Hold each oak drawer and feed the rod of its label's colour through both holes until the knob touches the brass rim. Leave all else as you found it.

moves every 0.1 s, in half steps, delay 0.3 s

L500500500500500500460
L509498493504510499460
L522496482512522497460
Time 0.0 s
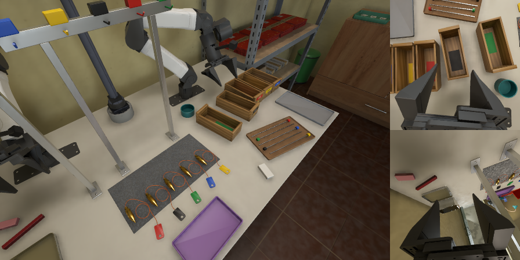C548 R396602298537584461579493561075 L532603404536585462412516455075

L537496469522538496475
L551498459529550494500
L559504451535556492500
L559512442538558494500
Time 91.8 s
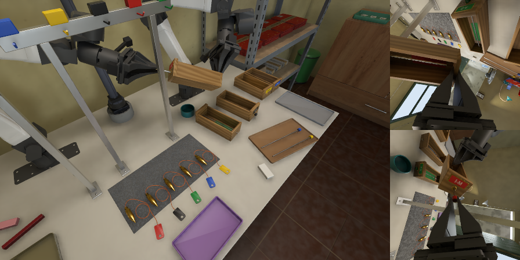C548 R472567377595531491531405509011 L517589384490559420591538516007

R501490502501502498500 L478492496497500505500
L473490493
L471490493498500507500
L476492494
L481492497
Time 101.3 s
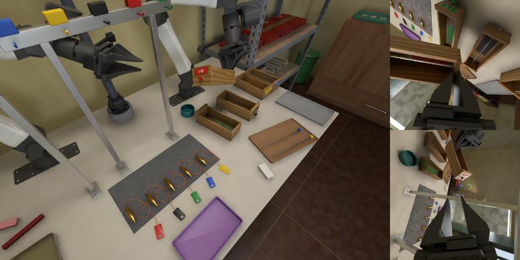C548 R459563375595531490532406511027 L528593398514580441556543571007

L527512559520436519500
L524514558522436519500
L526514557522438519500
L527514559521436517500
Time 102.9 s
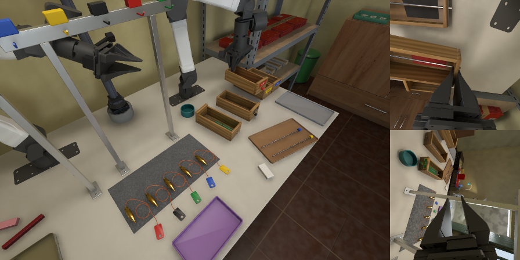C548 R459563375595531490532406511027 L539608434504600508434497575007

R498504499 L504520493498500501500
R499500498500500500500 L505536488498502501500
L506552492
R500498500 L507558496
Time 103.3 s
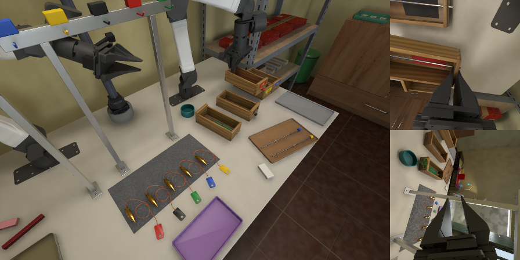C548 R459563375595531490532406511027 L538608434504600507434497575007

L508562500499502498500
L508560500
L504552499
L501542498
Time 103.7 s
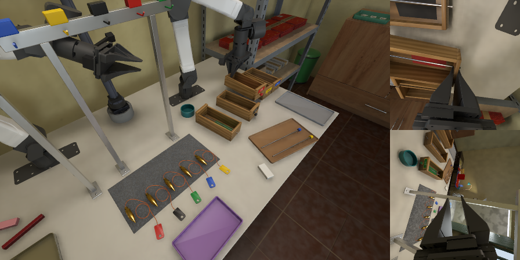C548 R459563375594531490532406511027 L539615434503600507435496576007

L501526498
L503514497498500499517
L503506497
L503502497498500499500
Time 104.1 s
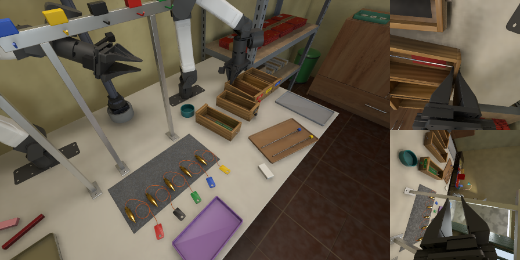C548 R459563375594531490532406511027 L539625434503600508435496576007

hold
hold
hold
L503474497501502498500
L505444495501506498500
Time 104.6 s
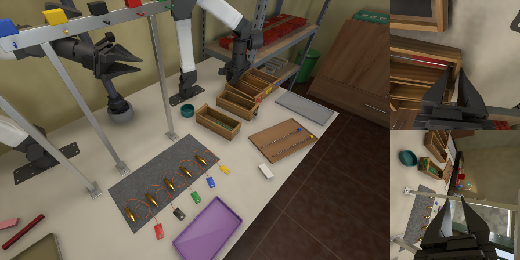C548 R459563375594531490532406511027 L540625434504600507435497576024

L511418489503514497500
L519412480505524496500
L524436468507540502500
L528466459510556506500
L532488452512566507500
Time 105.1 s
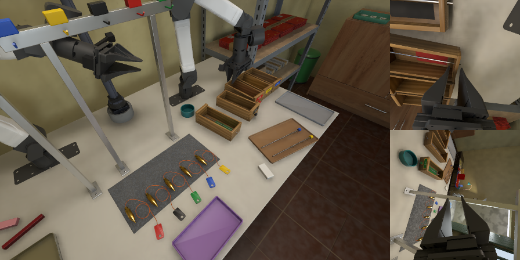C548 R459563375594531490532406511027 L540617433504600508438497579024

L534498449513570509500
L535496447513570509500
L535494447512570507500
L536494444512570505500
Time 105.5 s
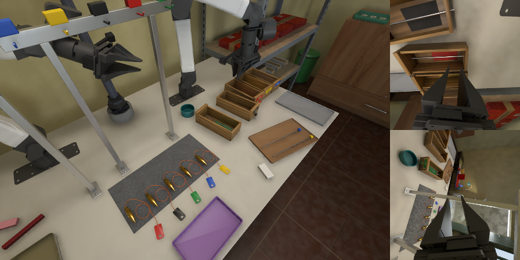C548 R459563375595531490532406511027 L544611427505599511461492592024

L536496442512570507500
L535500440514570506500
L535502438514570506500
L535502438514572506500
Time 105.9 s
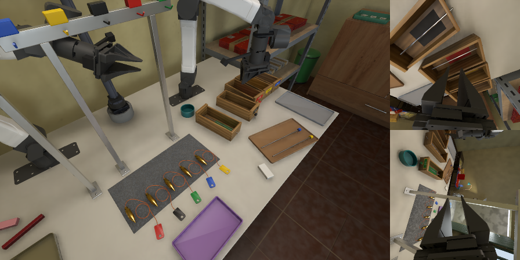C548 R459563375595531490532406511027 L551610416507599515506484599024

L537502438514572505500
L537502438514570505500
L537500438514570505500
L538500436516570506500
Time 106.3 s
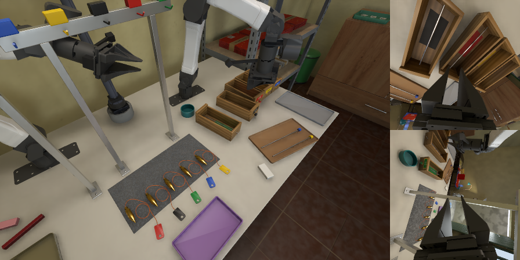C548 R459563375595531490532406511027 L556611406510598519546478586024

L538502434516570506500
L537502430516570506500
L537502430516570506500
L538502427516570504500
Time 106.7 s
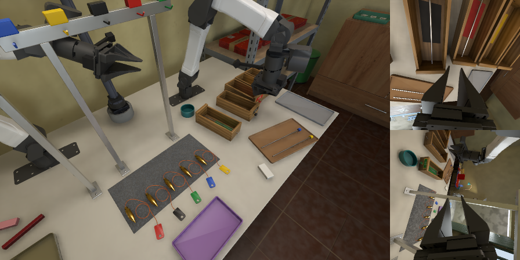C548 R459563375595531490532406511027 L562611396516596521576475559024

L540504427515570502500
L537504425517570502500
L537504423518570503500
L537506423518568503500
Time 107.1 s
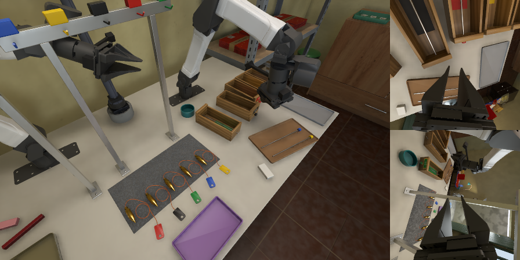C548 R459563375595531490532406511027 L568611384522595521594474522024

L537508425518568503500
L536508428519568503500
L536510426519568503500
L536512421519568503500
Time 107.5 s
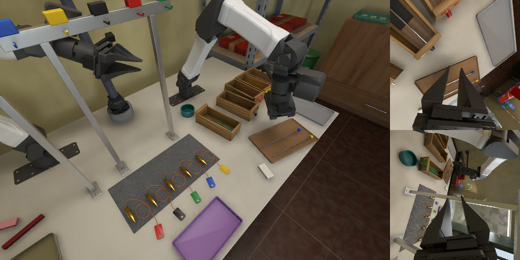C548 R459563375595531490532406511027 L574611372528594520595476480024

L538514419519568503500
L536514420519568501500
L534514422519564501500
L531512431517558502500
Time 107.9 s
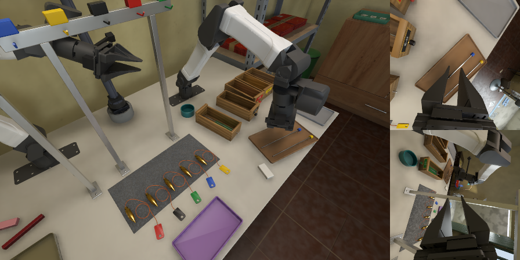C548 R459563375595531490532406511027 L579612362532593518583482447024

L529512440515550502500
L519528457513540501500
L510542470511528501500
L503540482
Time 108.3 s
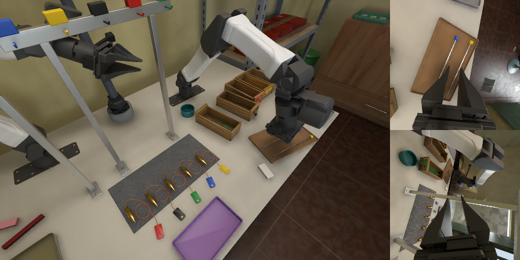C548 R459563375595531490532406511027 L584614349537592515557490419024

L500534494507508502500
hold
hold
L497540503503500503492
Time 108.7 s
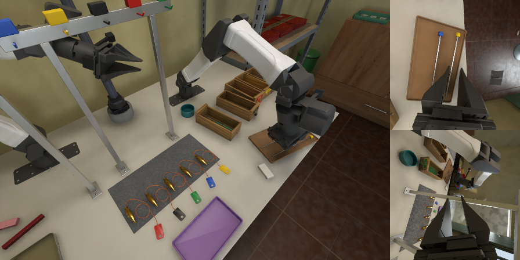C548 R459563375595531490532406511027 L586618343539591512542494409024

L497562503
L497574503
L497572503503498503500
L494560502501500504500
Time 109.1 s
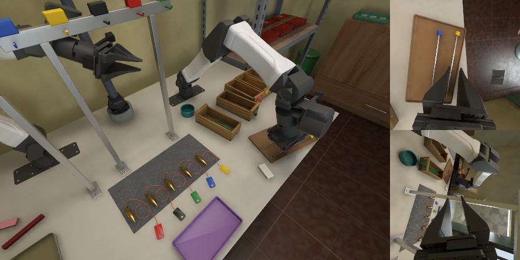C548 R459563375595531490532406511027 L586619343538591512541495409016

L495550504502500506500
L492540502
hold
L495530504
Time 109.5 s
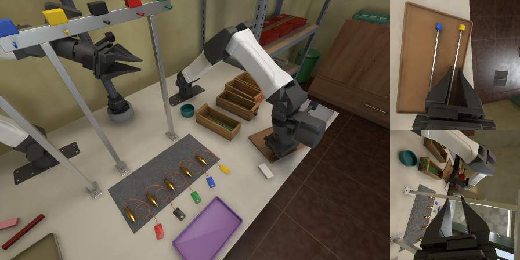C548 R459563375595531490532406511027 L586628344538592513541496409016

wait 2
L494534502
L495536504504500505484
L493536506
L492538508
L490538509502500506500
hold
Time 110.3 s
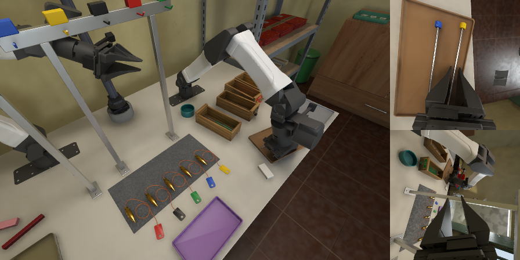C548 R459563375595531490532406511027 L586630344538592513542496409003

hold
hold
L488536510
hold
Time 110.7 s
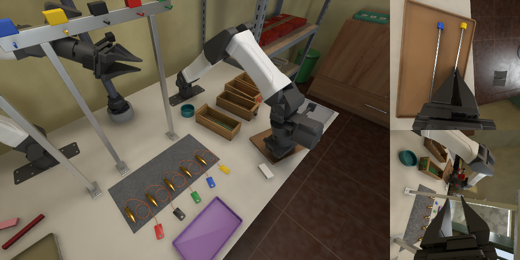C548 R459563375595531490532406511027 L587630344539591512542495409003

hold
R501530502501504498500 L489482499499498504500
R503562503504508493500 L486432494494494500500
R504596501508512490500 L461406502487478504500
R506610498509514489500 L437394505474462505500
R505606496509514487500 L417396506469448507500
R503596495509514487500 L407404509467440509500
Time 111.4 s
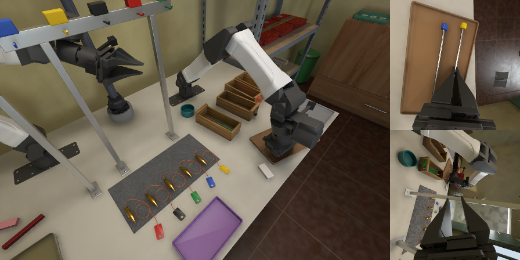C548 R459570375595528487529405508027 L584626345536592515546496411003

R500584492509512489500 L402416513468438513500
R499572490508510492500 L398430520473436516500
R504560484506510492500 L395442525476436519500
R508548483505510495500 L398452528479436520500
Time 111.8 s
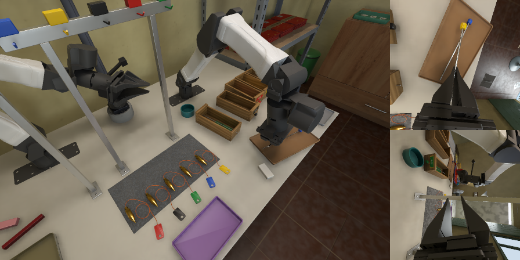C548 R460584375596523482523403502027 L571614347528596510569488428003

R509532487 L398456530481436522500
L399462534484436523500
R502510491 L406470536484434525500
L413476537487432527500
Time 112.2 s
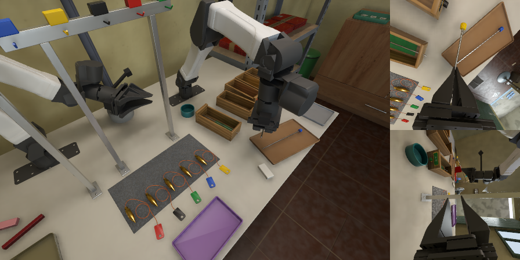C548 R461593373596520478519402497027 L554606351513599506591490461003

L416482534486434531500
R500508494 L418484533488434532500
L418488533489436534500
L417490529491438536500
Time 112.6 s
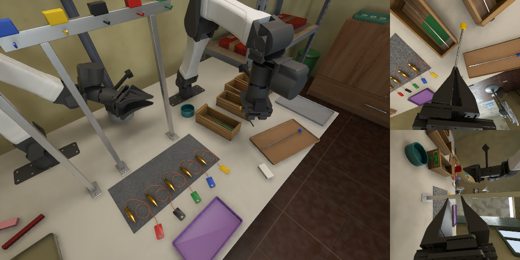C548 R461594373596519478519402497027 L539602356498600499600502498003

L419494529494440537500
L423500528494440539500
L424502525497440540500
L425504521497440542500
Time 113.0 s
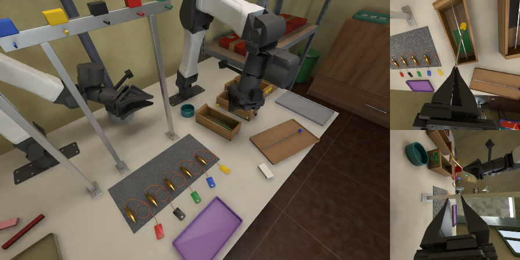C548 R461594373596519478519402497027 L524601362477597488589525538003

L424504519497442542500
L424504517495442543500
L426502516495442543500
L430500515497444542500
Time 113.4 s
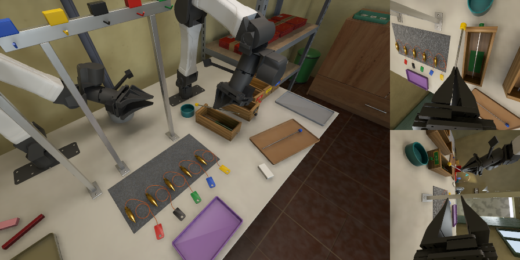C548 R461594373596519478519402497027 L512602366461589477563544564003

L432500517498444544500
L436502518497448542500
L443502518499452540500
L450500516497458536500
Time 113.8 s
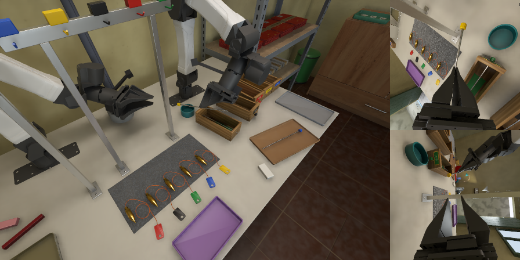C548 R461594373596519478519402497027 L501603368452580463531555578003

L460500511498466530500
L465500510497472526500
hold
L487498504
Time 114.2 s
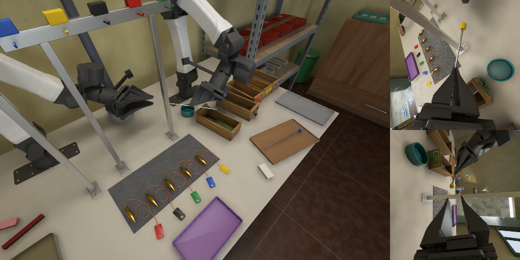C548 R461594373596519478519402497027 L492604371448569449497558581003

hold
hold
R521506500 L498496499499498502500
R541506505501500502500
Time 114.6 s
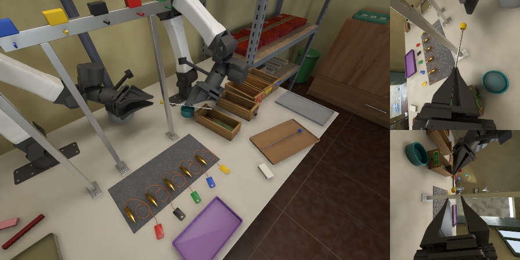C548 R461594373596519478519402497027 L489605372447564445486557581003

R550506507
R545500506 L498496501498500501500
R532496504
R519496503501500498500
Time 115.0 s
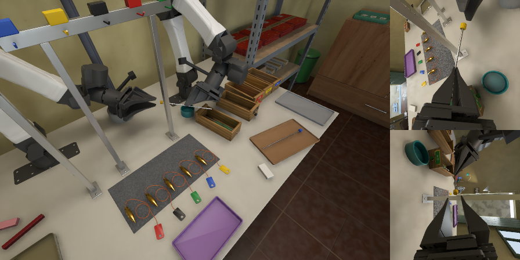C548 R464596373595521477521402498027 L489605372447565445485557581003

hold
hold
R507494502501500498474
hold
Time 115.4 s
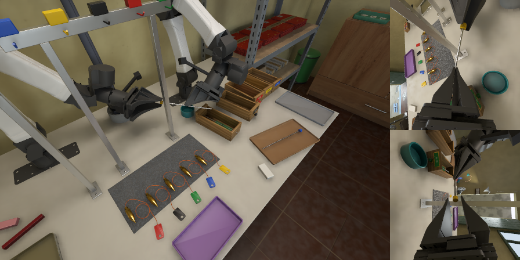C548 R469597373595521477521402497027 L489605372447565445485557581003

R507494502
hold
hold
hold
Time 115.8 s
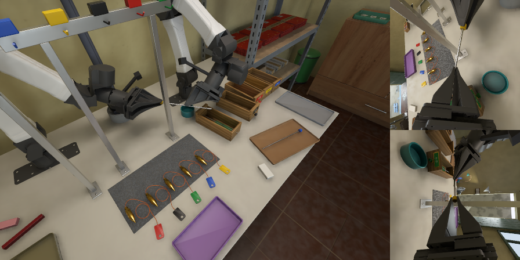C548 R469597373595521477520402497011 L489605372447565445486557581003

R504494501 L498496501499500502523
R502494499501502498500 L499494502
L502478514500500500500
L514462529501498498500
L549468559514488490500
R502490499 L584490585531476483500
R491470498502500499500 L606508606543468482500
